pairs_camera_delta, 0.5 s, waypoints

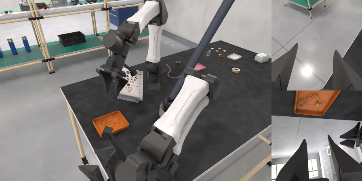R -95 8 779, -33 94 -4, 86 28 -42, 45. L -137 207 571, -86 22 46, 40 -28 87, 75. Camera 603, 0 -82 -57

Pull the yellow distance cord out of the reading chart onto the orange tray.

done
